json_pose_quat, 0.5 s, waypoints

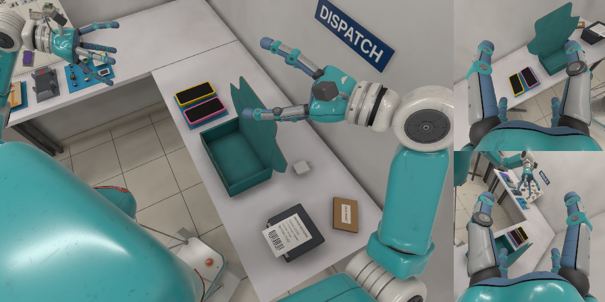R 423 -152 488, -3 98 -21, 100 2 -3, 126, tips 0 -73 123, 72 0 123, 0 72 123, -72 0 123. L 407 297 380, 61 -64 -47, -49 -77 41, 126, tips 0 73 123, 73 0 123, 0 -73 123, -73 0 123. Base. Camera 139 -277 792, 39 33 -86, 56 -82 -6
{"right": {"position": [0.423, -0.152, 0.488], "rotation": [0.457, -0.553, -0.549, -0.429], "gripper": 0.126, "thumb": [0.000, -0.073, 0.123], "index": [0.072, 0.000, 0.123], "middle": [0.000, 0.072, 0.123], "ring": [-0.072, 0.000, 0.123]}, "left": {"position": [0.407, 0.297, 0.380], "rotation": [0.311, 0.846, -0.137, 0.410], "gripper": 0.126, "thumb": [0.000, 0.073, 0.123], "index": [0.073, 0.000, 0.123], "middle": [0.000, -0.073, 0.123], "ring": [-0.073, 0.000, 0.123]}, "base": [0.000, 0.000, 0.000]}

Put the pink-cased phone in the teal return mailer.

{"left": {"position": [0.515, 0.248, 0.236], "rotation": [0.284, 0.890, 0.018, 0.357]}, "base": [0.001, 0.000, 0.000]}
